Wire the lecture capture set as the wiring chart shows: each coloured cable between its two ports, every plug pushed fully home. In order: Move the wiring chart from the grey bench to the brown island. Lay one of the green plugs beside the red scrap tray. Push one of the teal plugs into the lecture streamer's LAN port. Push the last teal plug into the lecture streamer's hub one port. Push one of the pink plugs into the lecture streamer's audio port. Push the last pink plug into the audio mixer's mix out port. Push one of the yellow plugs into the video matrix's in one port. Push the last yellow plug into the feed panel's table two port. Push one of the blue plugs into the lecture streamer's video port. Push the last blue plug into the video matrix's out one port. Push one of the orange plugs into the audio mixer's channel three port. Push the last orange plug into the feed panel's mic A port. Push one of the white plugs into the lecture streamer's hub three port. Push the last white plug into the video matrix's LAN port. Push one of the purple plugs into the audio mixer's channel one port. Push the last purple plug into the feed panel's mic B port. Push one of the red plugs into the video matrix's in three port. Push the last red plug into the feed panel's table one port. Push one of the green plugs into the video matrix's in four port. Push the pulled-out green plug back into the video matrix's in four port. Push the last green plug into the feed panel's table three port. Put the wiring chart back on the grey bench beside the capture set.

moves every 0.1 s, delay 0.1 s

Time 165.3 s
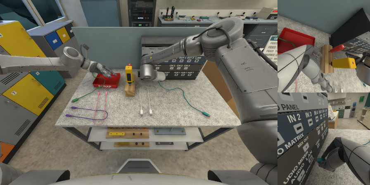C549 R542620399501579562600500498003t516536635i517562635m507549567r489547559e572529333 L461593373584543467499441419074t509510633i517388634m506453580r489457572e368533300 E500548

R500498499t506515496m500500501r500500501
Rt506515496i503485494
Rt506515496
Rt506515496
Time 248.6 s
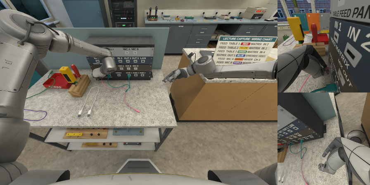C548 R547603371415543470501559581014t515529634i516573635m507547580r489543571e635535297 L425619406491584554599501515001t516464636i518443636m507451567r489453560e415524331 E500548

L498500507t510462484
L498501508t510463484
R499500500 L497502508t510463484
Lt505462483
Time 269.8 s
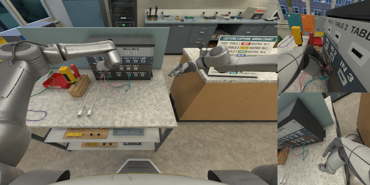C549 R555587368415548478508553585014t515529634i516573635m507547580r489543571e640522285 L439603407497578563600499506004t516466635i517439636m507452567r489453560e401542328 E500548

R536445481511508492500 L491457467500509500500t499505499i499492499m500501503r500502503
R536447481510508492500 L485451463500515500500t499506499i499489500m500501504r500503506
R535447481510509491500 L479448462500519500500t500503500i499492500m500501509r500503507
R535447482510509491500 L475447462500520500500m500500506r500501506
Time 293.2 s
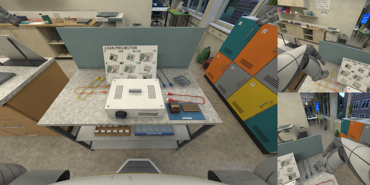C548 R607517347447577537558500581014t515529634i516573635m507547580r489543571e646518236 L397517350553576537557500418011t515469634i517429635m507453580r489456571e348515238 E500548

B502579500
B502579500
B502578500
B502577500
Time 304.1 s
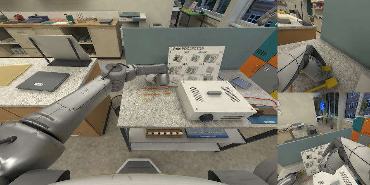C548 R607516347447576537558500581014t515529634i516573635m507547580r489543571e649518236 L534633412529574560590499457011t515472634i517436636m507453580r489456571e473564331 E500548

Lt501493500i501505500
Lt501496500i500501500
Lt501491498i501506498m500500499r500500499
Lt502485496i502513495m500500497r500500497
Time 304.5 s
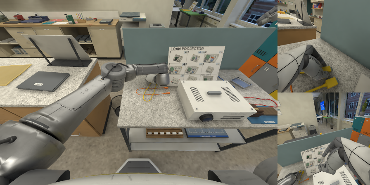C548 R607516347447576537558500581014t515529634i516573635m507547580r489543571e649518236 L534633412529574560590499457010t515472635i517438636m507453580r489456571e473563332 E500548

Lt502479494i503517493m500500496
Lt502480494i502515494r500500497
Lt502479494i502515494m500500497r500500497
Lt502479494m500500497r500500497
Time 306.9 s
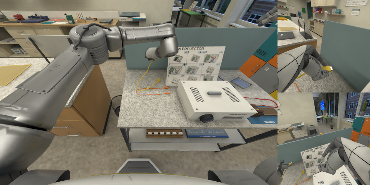C549 R607517347447576537558500581014t515529634i516573635m507547580r489543571e649518235 L529574408529574560590500457007t515468634i518439636m507452568r489453560e458525334 E500548

L490428490t504467487
L488428489t504467487
L487429488t504467487
L485429485t504467487
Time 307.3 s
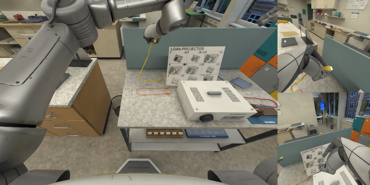C549 R607517347447576537558500581014t515529634i516573635m507547580r489543571e649518235 L525545404529575560591500457007t515468634i518439636m507452568r489453560e454509330 E500548

L484430484t504467487e492469486
L483432484t504470489i505528486
L483436484t504467487i506531484
L485444485t504467487
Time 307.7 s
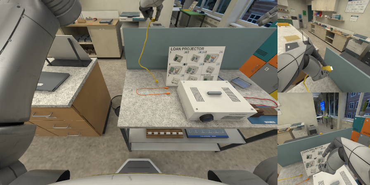C548 R607517347447576537558500581014t515529634i516573635m507547580r489543571e650518235 L519517398529575560590500457007t515469634i518439636m507452568r489453560e449495323 E500548

L487454487t503474491i505525489r500500499
L490465490t502479493i503520492m500499499
L492474492t502484495i503515494
L495486495t502484495
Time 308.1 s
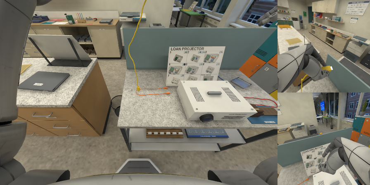C548 R607517347447576537558500581014t515529634i516573635m507547580r489543571e650518236 L515500394529575560590500457007t515469634i517439636m507451567r489453560e448488319 E500548

L497494498t502484496
Lt502484496m500501501
hold
hold
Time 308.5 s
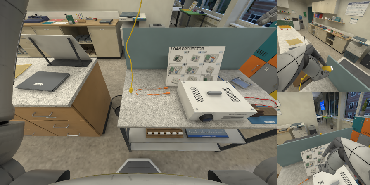C548 R607517347447576537558500581014t515529634i516573635m507547580r489543571e650518235 L514497394529575560591500457008t515469634i518439636m507451567r489453560e448487318 E500548

hold
L498499498
hold
hold
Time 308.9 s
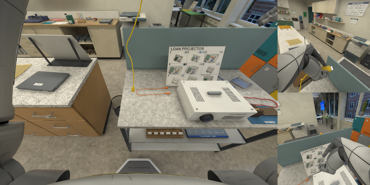C548 R607517347447576537558500581014t515529634i516573635m507547580r489543571e650518235 L514497393528575560591500458008t515469634i518439636m507452568r489453560e448487318 E500548

hold
hold
hold
hold
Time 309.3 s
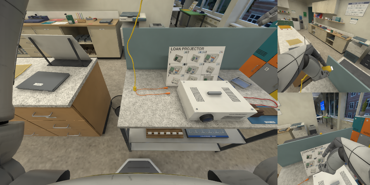C548 R607517347447576537558500581014t515529634i516573635m507547580r489543571e650518235 L513497394528575560591500458008t515469634i518439636m507452568r489453560e448487318 E500548

hold
hold
hold
hold
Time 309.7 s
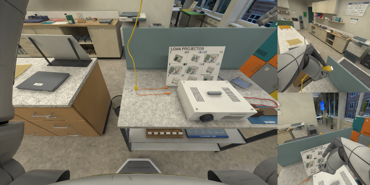C548 R607517347447576537558500581014t515529634i516573635m507547580r489543571e650518235 L513497394528575560591500458008t515469634i518439636m507452568r489453560e448487318 E500548

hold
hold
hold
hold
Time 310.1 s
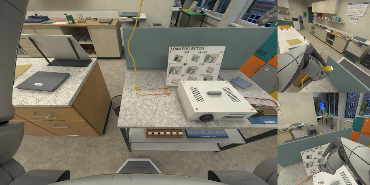C548 R607517347447576537558500581014t515529634i516573635m507547580r489543571e650518235 L513497394528575560591500458008t515469634i518439636m507452568r489453560e448487318 E500548

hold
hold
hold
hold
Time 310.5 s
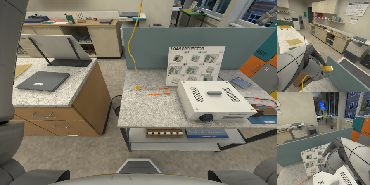C548 R607517347447576537558500581014t515529634i516573635m507547580r489543571e650518235 L513497394528575560591500458008t515469634i518439636m507452568r489453560e448487318 E500548

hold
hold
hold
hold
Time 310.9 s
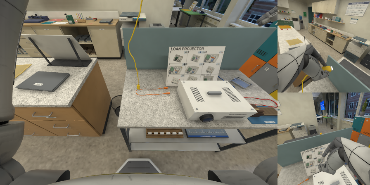C548 R607517347447576537558500581014t515529634i516573635m507547580r489543571e650518235 L513497394528575560591500458008t515469634i518439636m507452568r489453560e448487318 E500548

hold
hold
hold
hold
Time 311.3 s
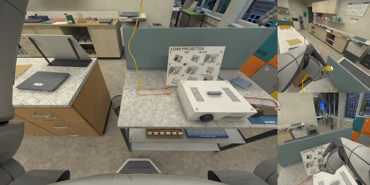C548 R607517347447576537558500581014t515529634i516573635m507547580r489543571e650518235 L513497394528575560591500458008t515469634i518439636m507452568r489453560e448487318 E500548

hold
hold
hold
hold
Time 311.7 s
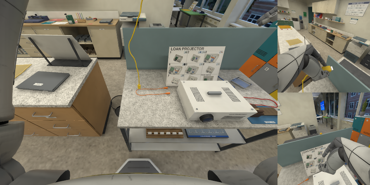C548 R607517347447576537558500581014t515529634i516573635m507547580r489543571e650518235 L513497394528575560591500458008t515469634i518439636m507452568r489453560e448487318 E500548

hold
Lt504483496i501515495r500500501
hold
hold
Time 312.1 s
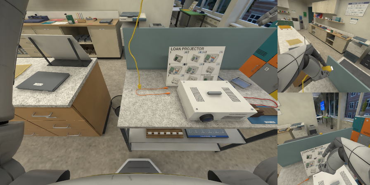C548 R607517347447576537558500581014t515529634i516573635m507547580r489543571e650518235 L513497394528575560591500458008t515469634i518439636m507452568r489453560e448487318 E500548

hold
hold
hold
hold
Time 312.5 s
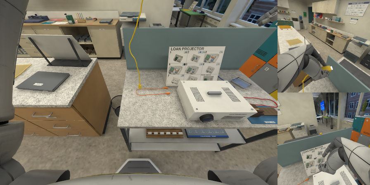C548 R607517347447576537558500581014t515529634i516573635m507547580r489543571e650518235 L513497394528575560591500458008t515468635i517438636m507452568r489453560e448487318 E500548

hold
hold
hold
hold
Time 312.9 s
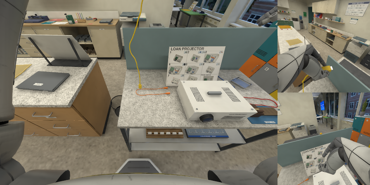C548 R607517347447576537558500581014t515529634i516573635m507547580r489543571e650518235 L513497394528575560591500458008t515468635i517438636m507452568r489453560e448487318 E500548

hold
hold
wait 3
Lt503485496i503517494
L498498498
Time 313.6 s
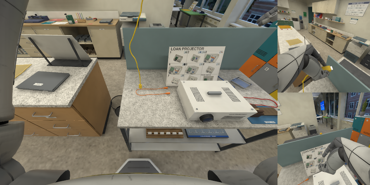C548 R607517347447576537558500581014t515529634i516573635m507547580r489543571e650518235 L513497394528575560591500458008t515468635i517438636m507452568r489453560e448487318 E500548

L498486498
L497472497
L482478487
L462497476e456486489
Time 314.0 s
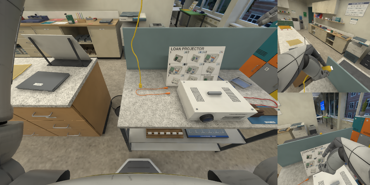C549 R607517347447577537558500581014t515529634i516573635m507547580r489543571e649518235 L513490393529575560591500457008t515469635i517438636m507452568r489453560e447483315 E500548

L445512470t503481494i503519492e435484482
L438517466t504478493i504523490e433487478
L438515464t504475491i505526488e436495478
L440511464t504471490i505528487e439495472
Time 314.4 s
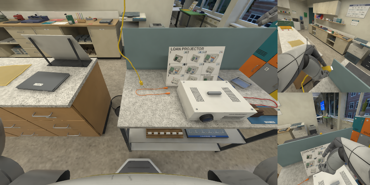C548 R606517347447576537558500582014t515529634i516573635m507547580r489543571e650518235 L495493383529573561590500457008t515469635i517439636m507452568r489453560e426479310 E500548

L441506464t505468487i505531484e442498468
L440502463t505467487
L438501463t505467487
L438500464t505467487
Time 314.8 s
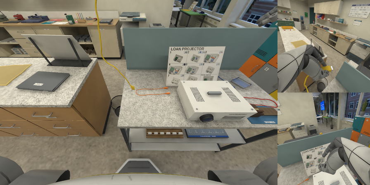C548 R607517347447576537558500581014t515529634i516573635m507547580r489543571e650518235 L470496369529574561590500457007t515468634i517439636m507452568r489453560e401478297 E500548

L438501464t505467487
L439501464t505467487
L439500463t505467487
L439500463t505467487e457525452
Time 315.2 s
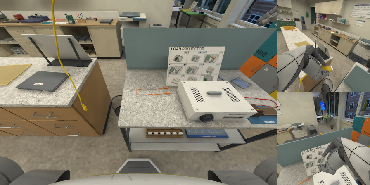C548 R607517347447576537558500581014t515529634i516573635m507547580r489543571e650518236 L446497355529574561590500457007t515468634i517439636m507452568r489453560e379485282 E500548

L440501464t505467487e461527450
L442500466t505467487i507532484
L450500470t505467487
L459501475t505467487
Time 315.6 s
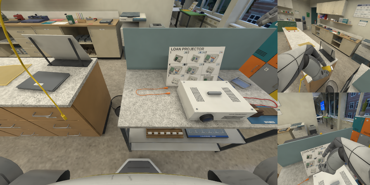C548 R607517347447576537558500581014t515529634i516573635m507547580r489543571e650518236 L418497340529574561590500457007t515468634i517439636m507452568r489453560e360500258 E500548

L469500481t505467487i507532483
L476499486t505467487
L485499491t505467487
Lt504473490i505526488r500500499
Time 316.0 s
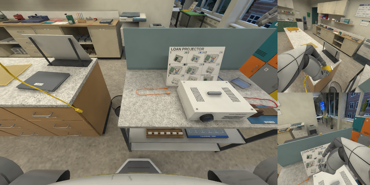C548 R607517347447577537558500581014t515529634i516573635m507547580r489543571e650518236 L407497333529574560590500457007t515468634i517439636m507452568r489453560e356505251 E500548

Lt503481494i503518492m500499499
Lt503485496i503516494
hold
Li503516494
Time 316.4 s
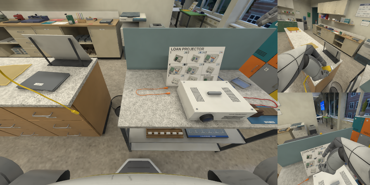C548 R607517347447577537558500581014t515529634i516573635m507547580r489543571e650518236 L405497332529575560591500457008t515469634i517438636m507451567r489453560e355506249 E500548

hold
hold
hold
hold
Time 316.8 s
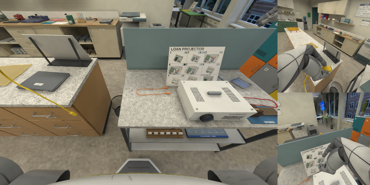C548 R607517347447577537558500581014t515529634i516573635m507547580r489543571e650518236 L405497332529575560591500458008t515469635i518439636m507451567r489453560e355506249 E500548

hold
hold
hold
hold
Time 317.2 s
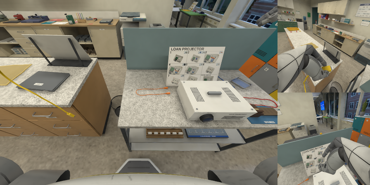C548 R607517347447577537558500581014t515529634i516573635m507547580r489543571e650518236 L405497332529575560591500458008t515469635i518439636m507451567r489453560e355506249 E500548

hold
hold
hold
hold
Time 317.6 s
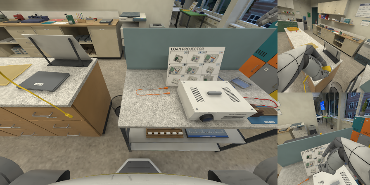C548 R607517347447577537558500581014t515529634i516573635m507547580r489543571e650518236 L405497332529575560591500458008t515469635i518439636m507451567r489453560e355506249 E500548

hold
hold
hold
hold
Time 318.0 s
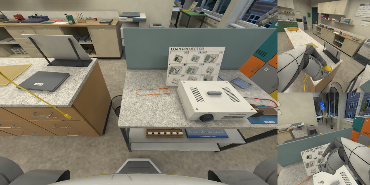C548 R607517347447577537558500581014t515529634i516573635m507547580r489543571e650518236 L405497332529575560591500458008t515469635i518439636m507451567r489453560e355506249 E500548

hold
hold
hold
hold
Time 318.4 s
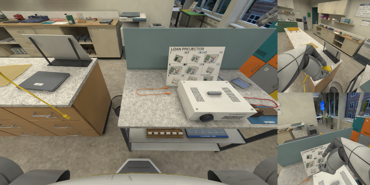C548 R607517347447577537558500581014t515529634i516573635m507547580r489543571e650518236 L405497332529575560591500458008t515469635i518439636m507451567r489453560e355506249 E500548

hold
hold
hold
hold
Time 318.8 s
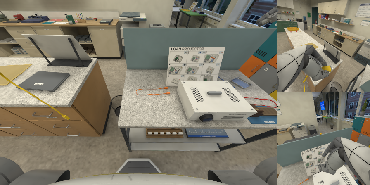C548 R607517347447577537558500581014t515529634i516573635m507547580r489543571e650518236 L405497332529575560591500458008t515469635i518439636m507451567r489453560e355506249 E500548

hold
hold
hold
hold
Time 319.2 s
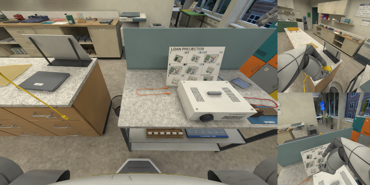C548 R607517347447577537558500581014t515529634i516573635m507547580r489543571e650518236 L405497332529575560591500458008t515469635i518439636m507451567r489453560e355506249 E500548

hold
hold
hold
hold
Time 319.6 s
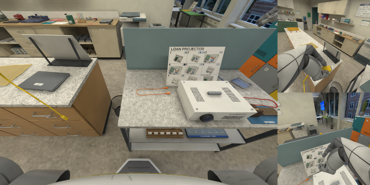C548 R607517347447577537558500581014t515529634i516573635m507547580r489543571e650518236 L405497332529575560591500458008t515469635i518439636m507451567r489453560e355506249 E500548

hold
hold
R487504501500502500500
R474512504500505500500
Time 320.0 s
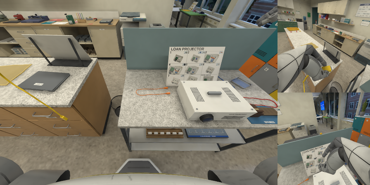C548 R607517347447577537558500581014t515529634i516573635m507547580r489543571e650518236 L405497332529575560591500458008t515469635i518439636m507451567r489453560e355506249 E500548

R463527506500516500500
R458541506500527500500
R456548505500532500500
R457550505500534500500
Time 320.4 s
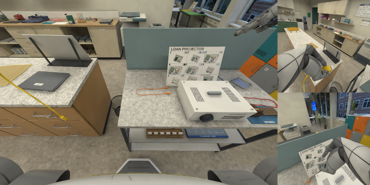C548 R594528350456576547574501567014t515529634i516573635m507547580r489543571e649513243 L405497333528575560591500458008t515469635i518439636m507451567r489453560e355506250 E500548

R458552506501535499500e460456584
R459553507501535499500e443459597
R459552507500535499500e428471604
R459554506499535499500e415485601
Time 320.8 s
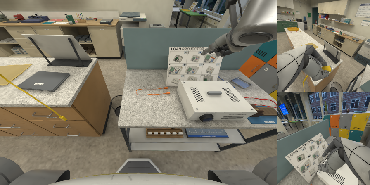C548 R578549354482575564597501525014t515529634i516572635m507547580r489543571e635497274 L405497333528575560591500458008t515469635i518439636m507451567r489453560e355506250 E500548

R459555506499534499500e404490587
R461555506500534499500e395495571
R463554507500535499500e399507557
R465554507500535499500e414529549
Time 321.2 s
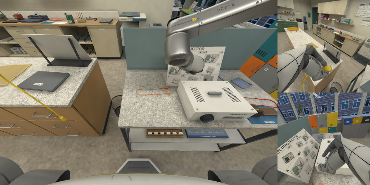C548 R562575358519575563596500470014t515529634i516572635m507547580r489543571e587494316 L405497332528575560591500458008t515469635i518439636m507451567r489453560e356506249 E500548

R467556508500534500500e427542540 L502499498
R470558508500533501500e441553533
R473558508500532501500
R476556507500531501500
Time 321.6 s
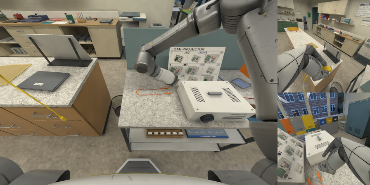C548 R550595360546574549574500432014t515529634i516572635m507547580r489543571e566508328 L406497332528575560591500458008t515469635i518439636m507451567r489453560e356506249 E500548

R483549505500526501500
R490541503500519501500
R496532501501511501500
R499524500
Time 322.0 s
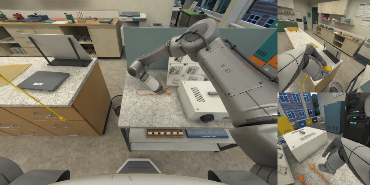C549 R543616362561574528543499410014t515529634i516572635m507547580r489543571e555532335 L406497332529575560591500458008t515469635i518439636m507451567r489453560e356506249 E500548

R501513499 Lt504484496m500501501r500500501
R502504499500500501500
hold
hold
